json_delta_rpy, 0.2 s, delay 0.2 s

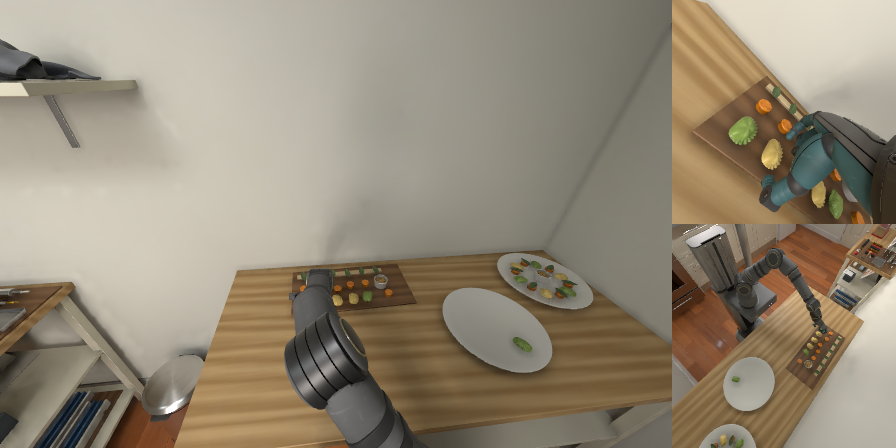R 590 157 49, -1 0 -100, 100 -5 -1, 38, tips 13 4 95, 13 74 96, 5 37 62. Base. Camera 29 151 689, 85 -8 -52, -9 -100 0

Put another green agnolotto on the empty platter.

{"arm": {"position": {"x": 1.7, "y": 6.9, "z": -4.5}, "rotation": {"roll": 0.1, "pitch": -0.3, "yaw": 0.1}}}
